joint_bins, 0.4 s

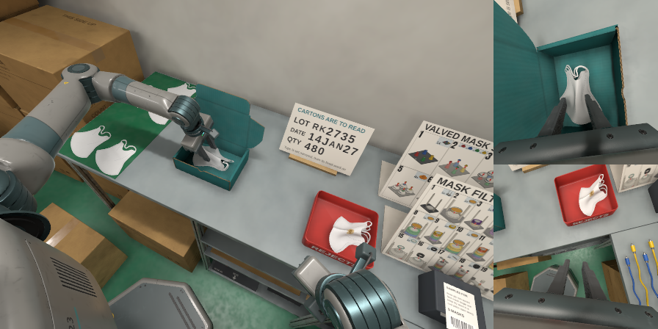R joints 107 60 -94 131 95 -80 67, 500 -245 161, 20 15 -97, 9 -99 -14, 31. L joints 81 57 -84 121 69 -86 1, 588 302 47, 29 4 -96, -85 -45 -27, 46. Torso joints 658. Base. Camera 296 -205 750, 42 43 -80, 77 -63 7

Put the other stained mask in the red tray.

128 128 128 128 128 128 128 61 152 132 146 130 165 103 130 119 128 128 128 128
